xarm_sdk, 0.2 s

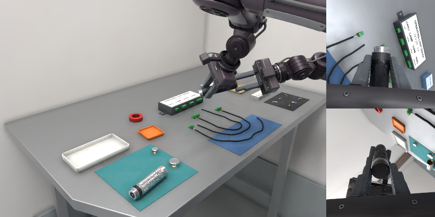R 525 29 172, 54 80 -24, -64 21 -74, 28. L 581 115 150, 55 -1 -84, 77 -38 51, 29. Camera 2 756 472, 72 -56 -41, -62 -79 0
right.set_servo_cartesian([524.8, 28.8, 172.3, -108.0, 38.8, -45.5])
right.set_gripper_position(220)
left.set_servo_cartesian([580.9, 114.9, 150.3, 148.7, -11.6, 71.0])
left.set_gripper_position(227)

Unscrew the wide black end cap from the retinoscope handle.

right.set_servo_cartesian([524.5, 28.8, 171.5, -105.6, 28.0, -41.6])
right.set_gripper_position(4)
left.set_servo_cartesian([580.8, 114.8, 150.9, 148.6, -11.5, 71.0])
left.set_gripper_position(150)
